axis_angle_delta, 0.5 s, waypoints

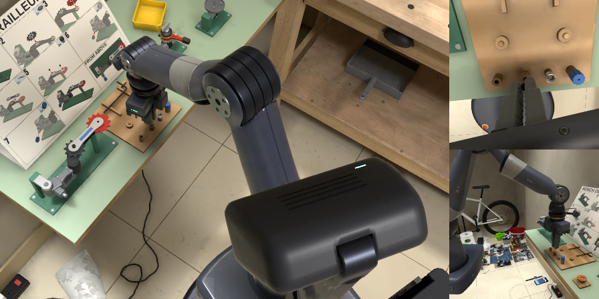R 528 62 60, -1 0 -100, 54 -84 -1, 6. Base. Camera -107 352 1147, 37 -31 -87, -56 -83 6

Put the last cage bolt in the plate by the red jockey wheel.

position: 0.9 3.0 4.0; rotation: 0.00 0.00 1.00 56.7; gripper: 0.0
base: 0.0 0.0 0.0
